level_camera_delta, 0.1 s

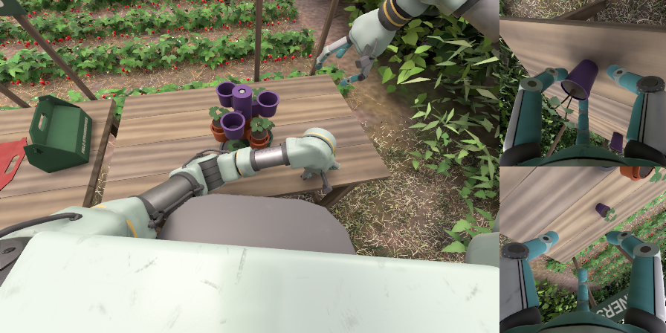R 239 310 497, -28 89 35, -55 -45 71, 82, tips 0 -49 147, 42 24 147, -42 24 147. L 242 559 327, 39 86 32, -66 50 -55, 64, tips 0 49 146, 31 -17 149, -31 -17 148. Base. Camera 613, 0 87 50, 100 0 0

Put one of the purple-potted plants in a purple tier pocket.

R500500500500500500501t500500500i500500500m500500500 L500501500500500500485t500500500i492503499m509503498 B500500500
